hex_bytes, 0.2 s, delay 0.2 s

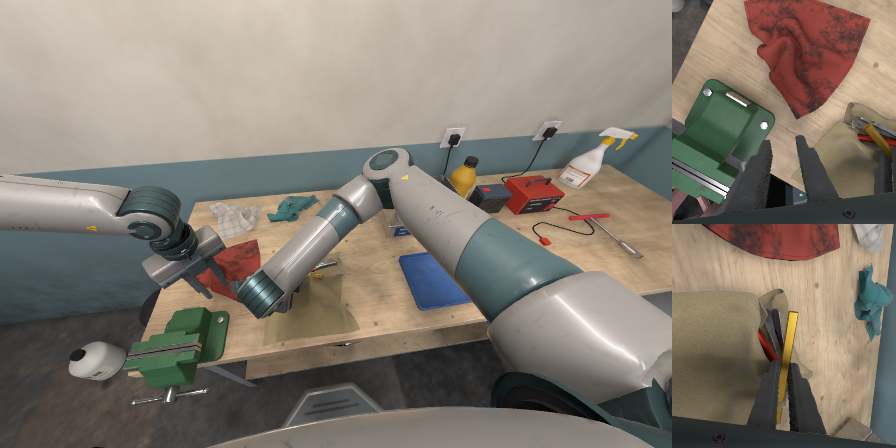R -113 605 338, 9 79 60, 12 -61 78, 12. L -297 517 251, 0 100 0, 67 1 75, 32. Base. Head -8 48. Camera 1578, 0 75 67, 100 0 0

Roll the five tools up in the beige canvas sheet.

7FB8237EE8D58DB84BEFD800800800800800800C05800800800800800
